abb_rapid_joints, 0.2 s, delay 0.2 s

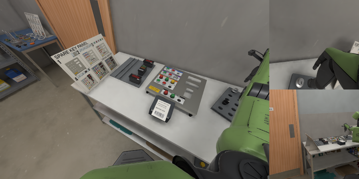R joints 69 57 30 -75 30, 462 -771 144, -1 0 -100, 18 -98 0, 18, tips 15 23 125, 15 70 125, 6 43 74, -10 41 66. Torso joints 643. Base. Camera 127 -8 534, 64 -7 -76, -10 -99 0
MoveAbsJ [68.6,56.7,29.7,-74.7,30.1], vmax, fine, tool0;
g_MoveTo 18.2;
Set_thumb [14.9,23.4,124.8];
Set_index [15.2,70.0,125.4];
Set_middle [6.3,43.2,73.9];
Set_ring [-10.0,40.5,65.6];
Set_torso [643.2];
Set_base [0.0,0.0,0.0];

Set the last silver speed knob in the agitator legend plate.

MoveAbsJ [68.8,56.7,30.2,-75.2,29.9], vmax, fine, tool0;
Set_index [15.0,70.1,125.3];
Set_middle [6.3,43.5,73.4];
Set_ring [-10.0,40.5,65.4];
Set_torso [600.2];
